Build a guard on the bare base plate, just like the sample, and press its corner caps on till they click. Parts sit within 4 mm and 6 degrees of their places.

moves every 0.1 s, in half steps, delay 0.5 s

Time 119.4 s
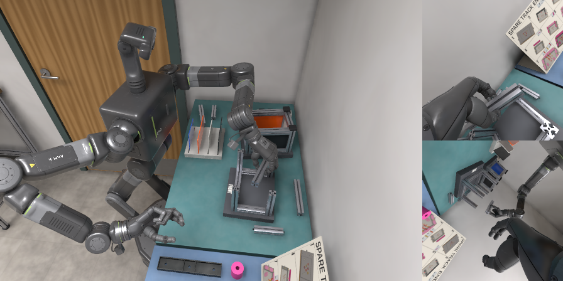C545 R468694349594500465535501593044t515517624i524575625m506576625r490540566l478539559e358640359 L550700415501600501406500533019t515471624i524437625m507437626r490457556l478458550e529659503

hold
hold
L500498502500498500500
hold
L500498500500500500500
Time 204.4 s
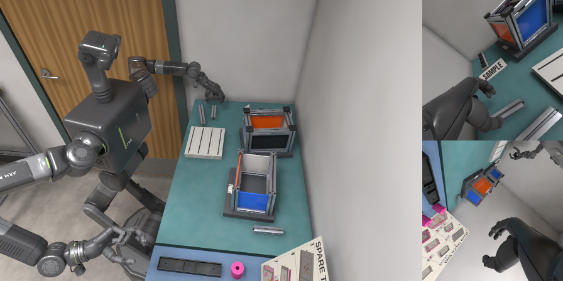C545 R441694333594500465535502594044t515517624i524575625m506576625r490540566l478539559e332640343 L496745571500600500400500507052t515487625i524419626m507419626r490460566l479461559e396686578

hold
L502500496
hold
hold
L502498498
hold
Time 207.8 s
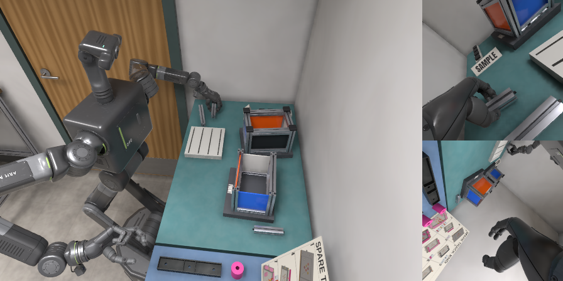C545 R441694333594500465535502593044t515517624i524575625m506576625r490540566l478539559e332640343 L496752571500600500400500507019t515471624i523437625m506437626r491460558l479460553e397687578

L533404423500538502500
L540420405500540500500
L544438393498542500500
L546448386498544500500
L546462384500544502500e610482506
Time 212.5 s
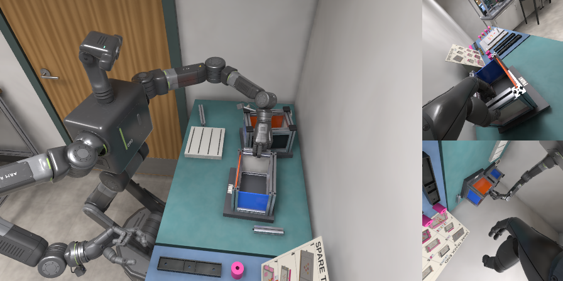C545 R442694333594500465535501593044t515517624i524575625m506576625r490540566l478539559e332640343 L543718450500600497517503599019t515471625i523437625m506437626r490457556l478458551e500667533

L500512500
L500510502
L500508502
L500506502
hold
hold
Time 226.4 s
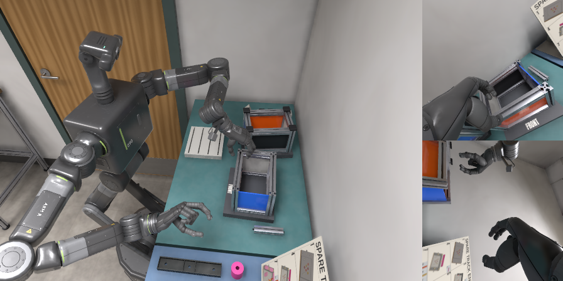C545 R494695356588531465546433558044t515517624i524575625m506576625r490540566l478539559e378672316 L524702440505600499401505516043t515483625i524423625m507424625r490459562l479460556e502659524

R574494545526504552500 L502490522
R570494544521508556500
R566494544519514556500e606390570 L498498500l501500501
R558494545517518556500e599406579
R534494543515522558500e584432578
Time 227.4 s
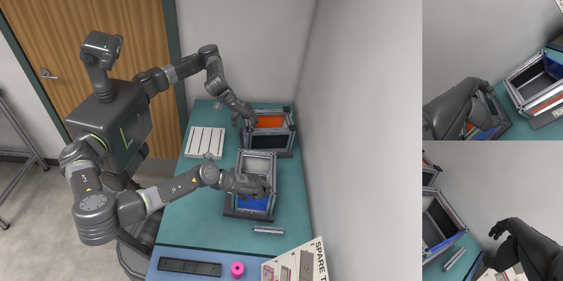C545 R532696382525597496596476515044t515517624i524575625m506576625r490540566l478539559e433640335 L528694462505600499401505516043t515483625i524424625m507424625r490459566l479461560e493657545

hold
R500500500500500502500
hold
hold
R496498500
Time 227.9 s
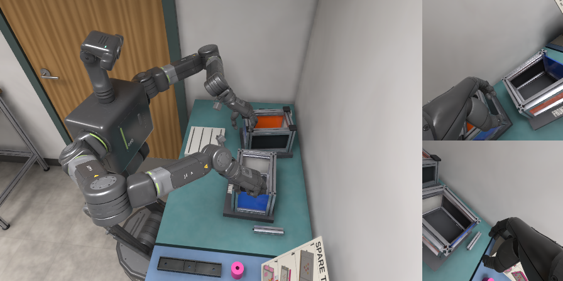C545 R525696384500600500600500502044t515517624i524575625m506576625r490540566l478539559e436636339 L527693462505600499401505516043t515483625i524424625m507424625r490459566l479460560e493657545

hold
hold
R494498497 L496496498
R492498497 L494496497
hold
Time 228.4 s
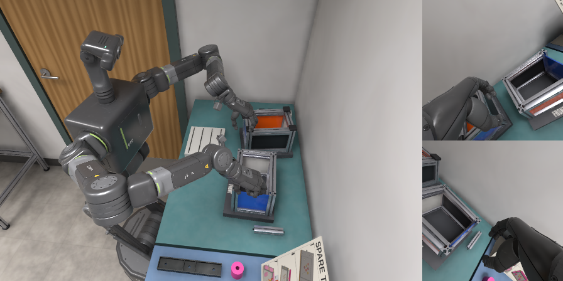C545 R525696384499600500600501502044t515517624i524575625m506576625r490540566l478539559e436636339 L528694462505600499401505516043t515483625i524424625m507424625r490459566l479460560e493657545

hold
hold
L479484488500512502500
L458468474500524502500
L439452461502538502500
L426444453502546502500
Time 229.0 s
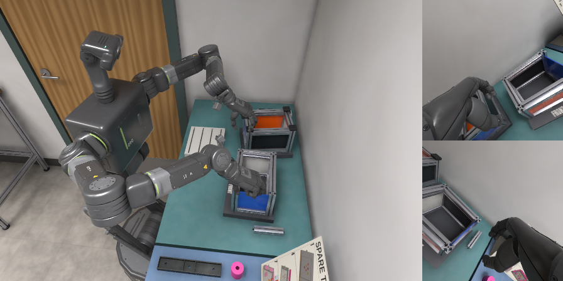C545 R524696384500600500600500502044t515517624i524575625m506576625r490540566l478539559e435636338 L527693462505600499401505516043t515483625i524424625m507424625r490459566l479460560e493657545

L418438449502554504500
L418438449502554504500
L426444453502548504500
L439456463502536502500
R498498500 L464474479502520502500
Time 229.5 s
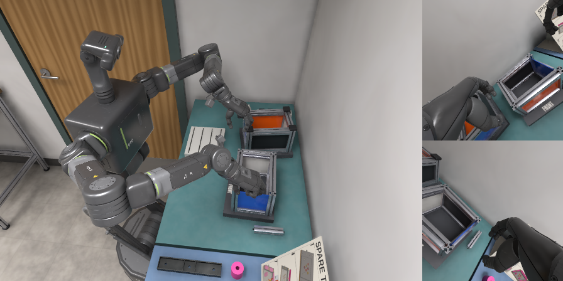C545 R524696384499600500600501502044t515517624i524575625m506576625r490540566l478539559e435636338 L517685455503600499408503539043t515483625i524424625m507424625r490459566l479460560e494653543

hold
L498496500500502502500
hold
L498498502
B502501504
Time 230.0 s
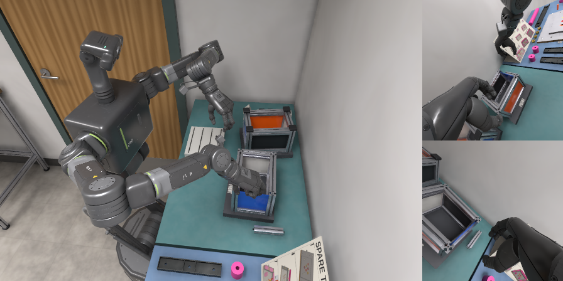C545 R524696383500600500600500502044t515517624i524575625m506576625r490540566l478539559e435636338 L500673444501600500427500569043t515483625i524424625m507424625r490459566l479460560e496647536

B507505516
B514512532
B522518549
B527523560
B530526569
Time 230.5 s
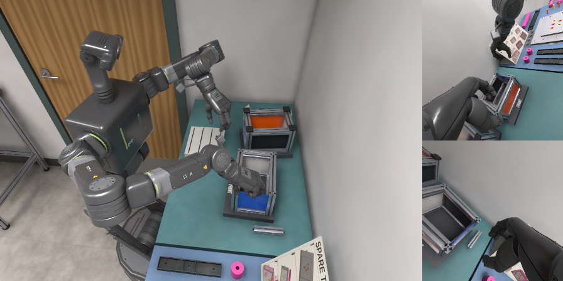C545 R525696384500600500600500503044t515517624i524575625m506576625r490540566l478539559e436636338 L500673445500600500428500569043t515483625i524424625m507424625r490459566l479460560e496648537

B531527571
B530525569
B526522560
B520518548
B514512533
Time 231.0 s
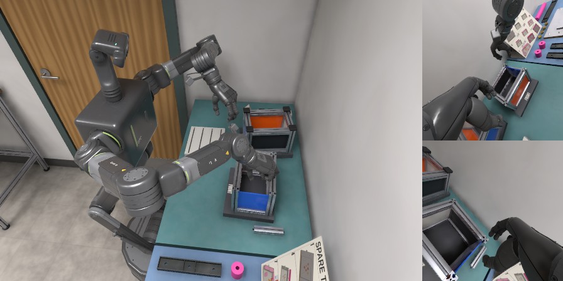C545 R545696408500600500598500518044t515517624i524575625m506576625r490540566l478539559e469636352 L512673464500600500418500558043t515483625i524424625m507424625r490459566l479460560e492648558

B507505515
hold
hold
hold
hold
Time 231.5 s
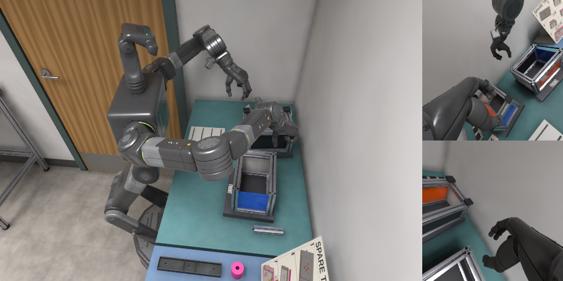C545 R568696449499600499592501539044t515517624i524575625m506576625r490540566l478539559e501636373 L523673497499600500407500538043t515483625i524424625m507424625r490459566l479460560e484647580

hold
hold
hold
hold
hold
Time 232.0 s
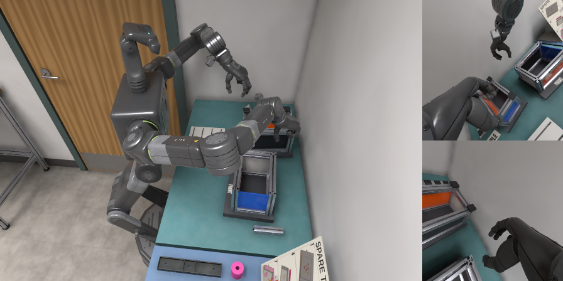C545 R568696449500600500592500540044t515517624i524575625m506576625r490540566l478539559e502636374 L522673496500600500407500538043t515483625i524424625m507424625r490459566l479460560e484648580

hold
R492494471496522498500t500495500i500505500m500505500
R489488443494544497500
R485484424492560497500
R483486418490566499500e480468496
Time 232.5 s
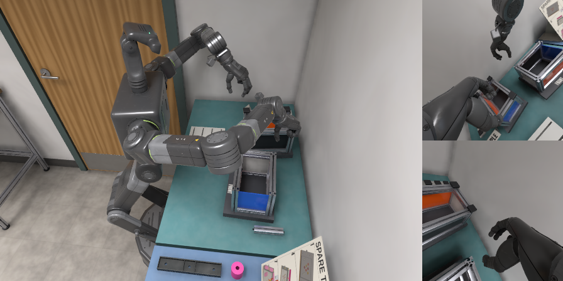C545 R568696449500600500592500540044t515517624i524575625m506576625r490540566l478539559e503636374 L523673497500600500407500537043t515483625i524424625m507424625r490459566l479460560e484648580

R483488420488568501500e484466505
R485488420488568501500e489472511
R486488427488568503500e495478514
R488490427490568505500e500482518
R486492429490568505500
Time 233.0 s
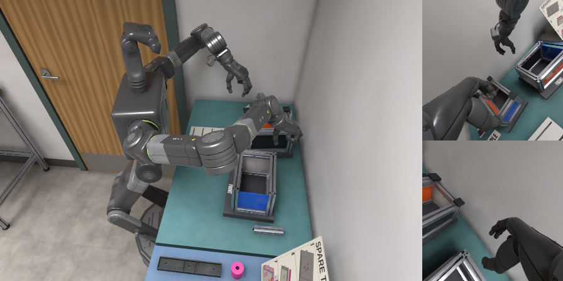C545 R566694438500600496600500510053t515513624i524580625m506581626r490540566l478539559e498631371 L523673497499600500407500537043t515483625i524424625m507424625r490459566l479460560e484648580

R486494427489568507500
R486492427491568507500
R488496427493568509500
R489498425493568509500e511506513
R487502423493568509500e511508511
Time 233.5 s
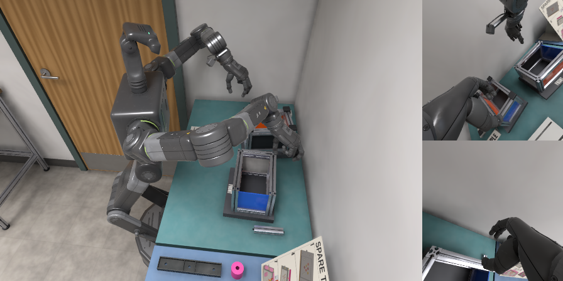C545 R563692418493599489588500452053t515513624i524580625m506581626r490540566l478539559e497626374 L523673497499600500407500537043t515483625i524424625m507424625r490459566l479460560e484648580

R487504421495566510500e512516503
R485514418497566512500e514526497
R487534421497566512500
R488560433499558510500
R492594457499536506500
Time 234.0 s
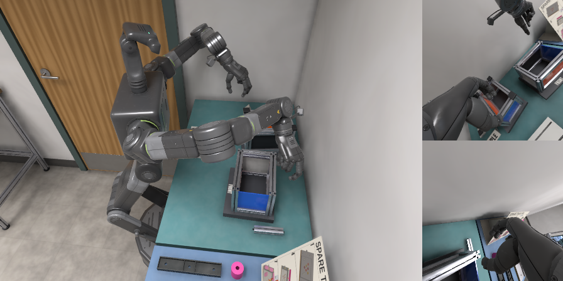C545 R559691397479597491539500408053t515513624i524580625m506581626r490540566l478539559e499627376 L523673497499600500407500537043t515483625i524424625m507424625r490459566l479460560e484648580

R495616486e522556498
R498628500
R498628504e522574500
R498624502
R498614500
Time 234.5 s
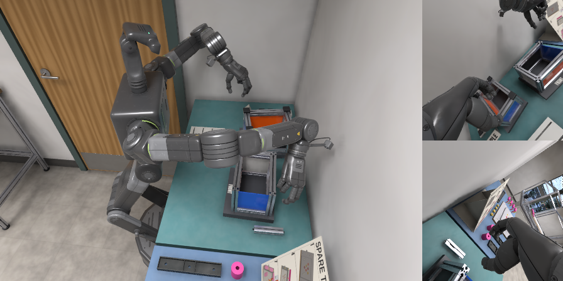C545 R556704380469595504489501401053t515513624i524580625m506581626r490540566l478539559e503638374 L523673497500600500407500537043t515483625i524424625m507424625r490459566l479460560e484648580

R498594500500500498500e514568503
R496574500e506558501
R496542500
hold
hold
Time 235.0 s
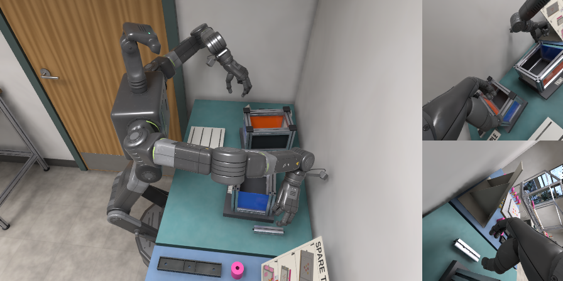C545 R556733380468595503489500401053t515513624i524580625m506581626r490540566l478539559e509655375 L523673497500600500407500537043t515483625i524424625m507424625r490459566l479460560e484648580

hold
hold
hold
hold
R500498504
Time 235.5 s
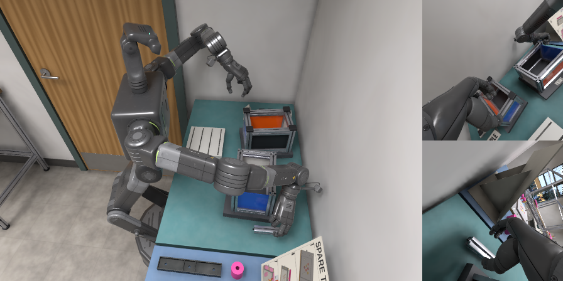C545 R556746380469595504489500401053t515513624i524580625m506581626r490540566l478539559e510663375 L523673497500600500407500537043t515483625i524424625m507424625r490459566l479460560e484648580

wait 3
R498520500t500504500i500497500m500497500
R498540500t500506500i500495500m500495500
R498552500t500506500m500495500
R500546500t500505500i500495500m500495500
R498534500t500504500i500495500m500495500e503536506
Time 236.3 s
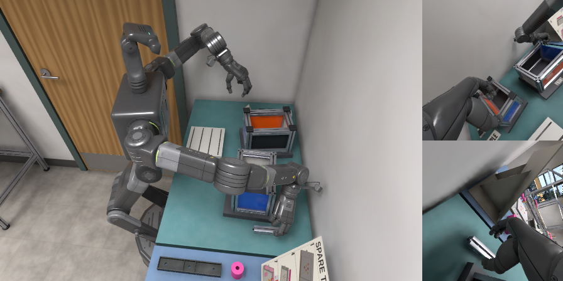C545 R556746380469595504489500401053t515513624i524580625m506581626r490540566l478539559e510663376 L523673497499600500407500537043t515483625i524424625m507424625r490459566l479460560e484648580

R498520500t500504500i500495500m500495500e498526500
R498510500t500504500i500495500m500495500
Rt500504500i500495500m500495500
Rt500504500i500495500m500495500
R498496500t500504500i500495500m500495500
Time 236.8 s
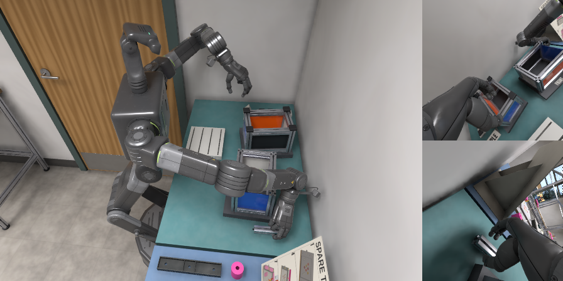C545 R557757380469595504489500401039t515520624i524573625m506574626r490540566l478539559e511671378 L523673497499600500407499537043t515483625i524424625m507424625r490459566l479460560e484648580

Rt499504500i500495500m500495500
Rt499504500i500495500m500494500
Rt500501500i499499500m500499500
Rt501511497i499495498m500496497r500500498
Rt502521494i498492497m500492496r500500497l501500497
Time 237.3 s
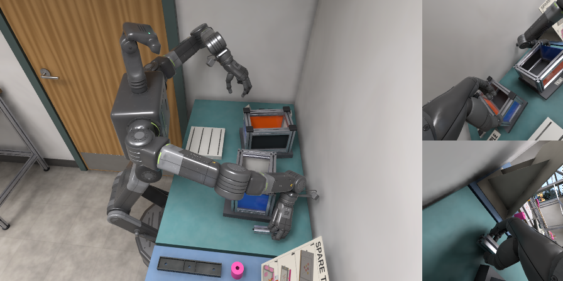C545 R557759380469595504489500401027t516525624i524566625m506567626r490540566l478539559e511673378 L523673497500600500407500537043t515483625i524424625m507424625r490459566l479460560e484648580

Rt503526491i498488496m500488495
Rt502524492r500500497
Ri498487496m499487495r500500497l501500498
Rl501500498
Rr500500497l500500498
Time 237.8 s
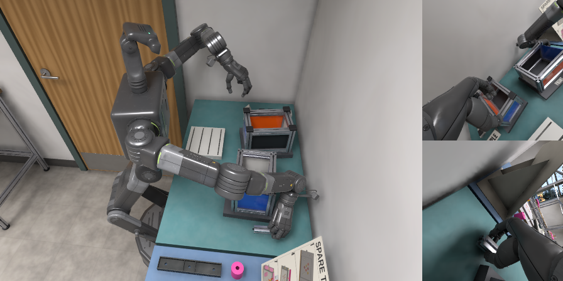C545 R556759380469595504489500401021t515528624i524563625m506564625r490540565l478539559e511673378 L523673497499600500407500537043t515483625i524424625m507424625r490459566l479460560e484648580

R498476500
R498446500t502524492i499488496r500501497l500500498
R498416500
R498400502
R498388502r499501498l500501499e489438483 Le500500500
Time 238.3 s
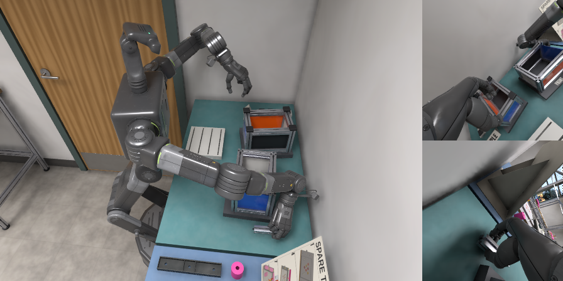C545 R556759380469595504489500401019t515529624i523563625m506563625r490540560l479539554e511673378 L523673497499600500407499537043t515483625i524424625m507424625r490459566l479460560e484648580

R498380502e487434487
R498372500e485434489
R498372500r500502499l500501499e485438493
R498372502
R496374504
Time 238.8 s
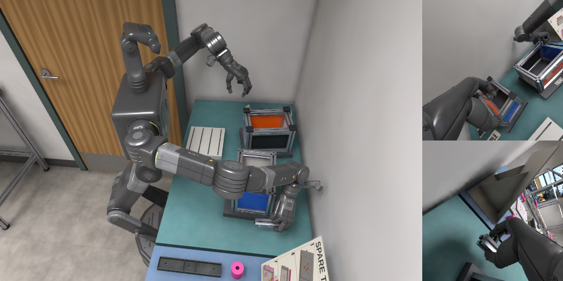C545 R557739380470595504489500401019t515529624i524563625m506563626r490541558l479540552e508661373 L523673497499600500407500537043t515483625i524424625m507424625r490459566l479460560e484647581

R477398528500502502500e487440511
R448434562500506502500e486436517
R430476584498508504500e492454519
R426506588500508504500e501478516
R444536567500506504500
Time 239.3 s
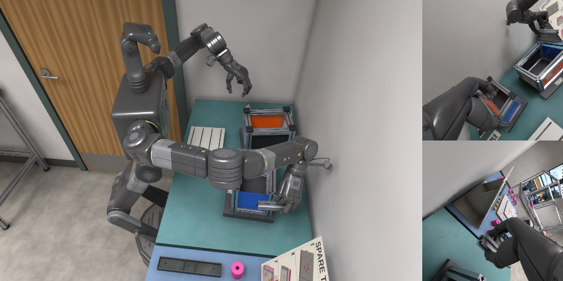C545 R556704381470595504489500401019t515529624i524563625m506563626r490543556l478541551e504646370 L523673497499600500407499537043t515483625i524424625m507424625r490459566l479460560e484647581

R469554535
R487560513
R496552502
R498532500502502500500
hold
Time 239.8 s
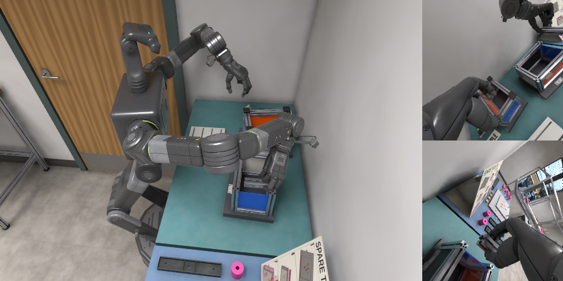C545 R542702398468595505484499401019t515529624i524562625m506563626r490543556l478541551e502636374 L523673497500600500407500537043t515483625i524424625m507424625r490459566l479460560e484647581

hold
hold
hold
R498500500496500502500
R498502500492500503500
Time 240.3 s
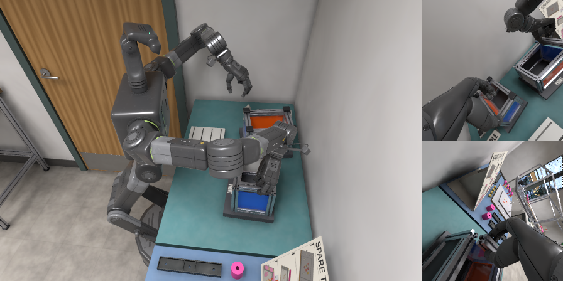C545 R541713399468594506482500402019t515529624i524562625m506563626r490543556l478541551e505641374 L523673497499600500407499537043t515483625i524424625m507424625r490459566l479460560e484647581

R498504500
R498506500
R498510500
R496512500
R498512500
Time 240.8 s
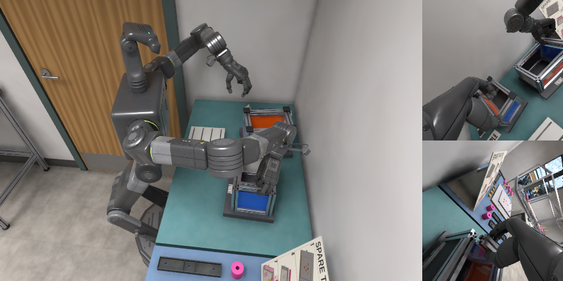C545 R541713399467594503482497402019t515529624i524562625m506563626r490543556l478541551e506642375 L523673497500600500407500537043t515483625i524424625m507424625r490459566l479460560e484647581

R498510500
R498508500
R498506500
hold
R498500500
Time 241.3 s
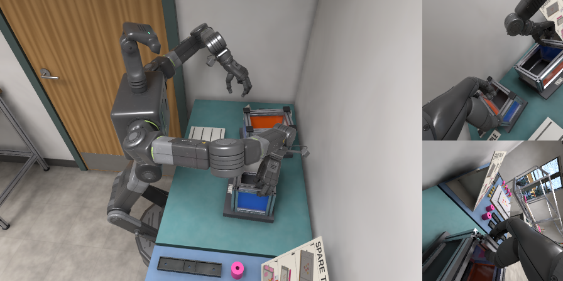C545 R541716399466594502482496402019t515529624i524562625m506563626r490543556l478541551e506643376 L523673497499600500407500537043t515483625i524424625m507424625r490459566l479460560e484647581

hold
hold
hold
R498502500496500502500
R498506500494500501500
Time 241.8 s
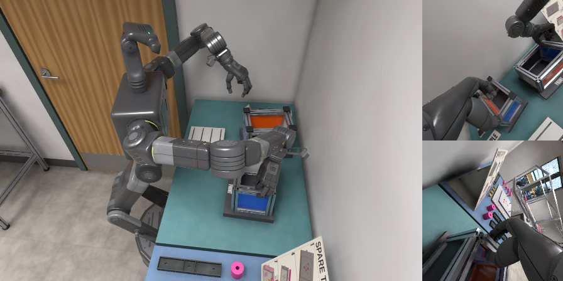C545 R541718399466594502482496402019t515529624i524562625m506563626r490543556l478541551e507644376 L523673497499600500407500537043t515483625i524424625m507424625r490459566l479460560e484647581

R498508500
R498508500
R498508500
R498506500
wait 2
Rt502512496i499494498m500493497 L514486519500484500500t500505500i500495500m500495500
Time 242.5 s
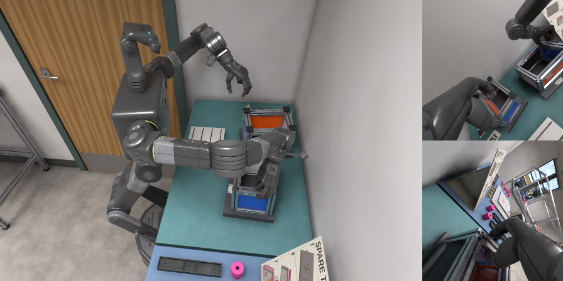C545 R541720399466594500482493402019t515529624i524562625m506563626r490543556l478541551e508646377 L523673497499600500407500537043t515483625i524424625m507424625r490459566l479460560e484647581

R498496500t501500500i500500501m500499500 L533474541500468500500t500509500i500491500m500491500
Rt500499500i500501500m500501500 L554474569500456500500
R498488502t500499500i500502500m500502500 L569486588500450500500
R498466502500498500500t500499500i500502500m500502500e494478501 L577496601500446500500
R496442500500492498500t500498500i500503500m500503500e486462497 L579500603500444500500
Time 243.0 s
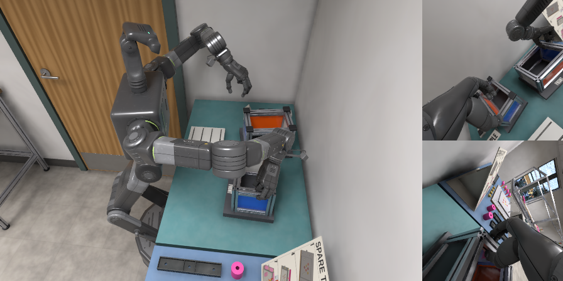C545 R541721399466594500482493402020t515528624i524562625m506563626r490543556l478541551e508646377 L525672499499600500405500531048t515485625i524422625m507421626r490459566l479460560e484647581

R485434491500470496500t500492500i500509500m500508500r500500503l500500502 L579506603502442498500
R472440481501446492500t500492500i500510500m500510500r500499504l500499503 L579510601502440498500
R464452473503432490500r500497505l501498506 L579518601502438498500
R462464471503430490500r500498505 L578524597502438500500e517502485
R464472471505430490500m500501499r500500504l500500503 L578536597502436498500
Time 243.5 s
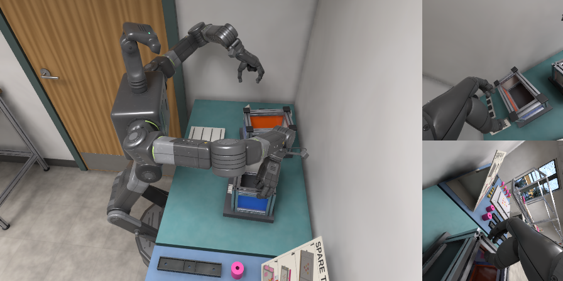C545 R541715399466594499485493401025t515526624i524566626m506566626r490543556l478541551e506642377 L542670520499600499400499491061t515491625i524416625m507415625r490459566l479460560e481647584

R464476471507430491500r500501503l500500502 L578546595502436498500
R464478471507430493500r500500502l500500502e411506414 L571566587502436498500
R462480471509430493500r500500502e399522411 L562584576502438500500
R464482473508430495500e394558406 L547602560502444498500
R464482471510430495500r500499501e385594410 L536614545502448498500
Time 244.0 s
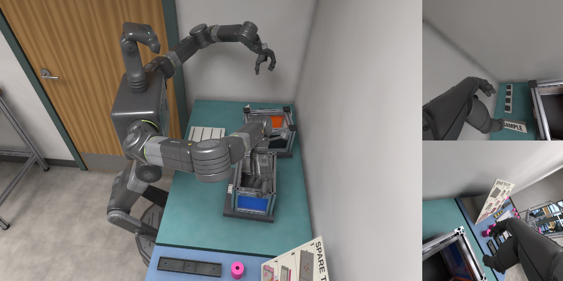C545 R534704393478597485538495408043t515518624i524575626m506576626r490541563l479539557e492633362 L562675546499600499419499441061t515491625i524415625m507415625r490459566l479460560e484649581

R465484469510430497500r500499501e377622417 L525626532502454498500
R465484467510432499500 L516628520502460498500
R463486465510432499500 L511630513500466498500
R463484467510430501500 L505632508500470500500e523560462
R463484469510430501500 L501622506500476498500e519554466
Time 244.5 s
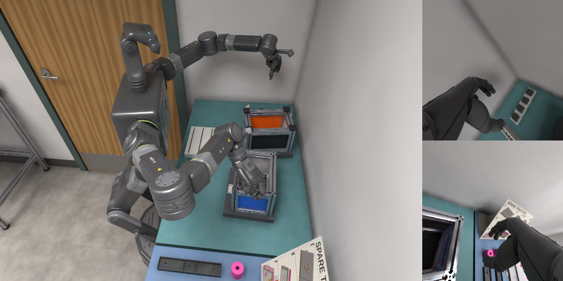C545 R525699385496599485588497453043t515518624i524575626m506576625r490540566l478539559e467644338 L577701565499600499463499407061t515491625i524415625m507415625r490459566l479460560e494657573

R463484467510430503500 L500610502500484498500
R461484464510428505500e449570512 L500596502500490500500
R463484467510432505500e471548511 L498574502500494500500
R476490480506456503500 L498542502
R489496493502482502500
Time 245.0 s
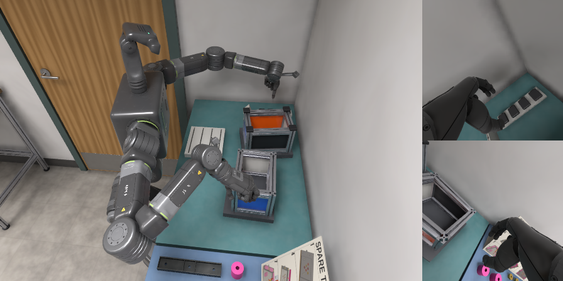C545 R516695377502600494599499511043t515518624i524575626m506576625r490540566l478539559e437674329 L579733568500600499489499401061t515491625i524415625m507415625r490459566l479460560e500672563

hold
hold
R500498502
hold
L500498502
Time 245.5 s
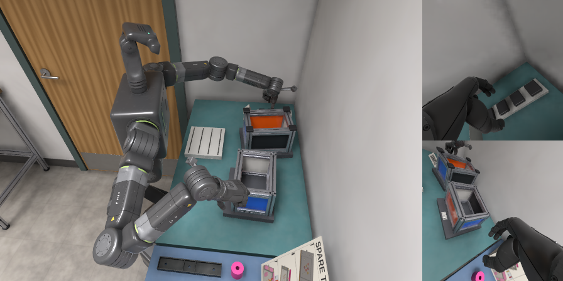C545 R510693371501600500588499548043t515518624i524575626m506576625r490540566l478539559e429685331 L579746567500600499493499400061t515491625i524415625m507415625r490459566l479460560e502680559

L502500504
hold
hold
L498498502
hold
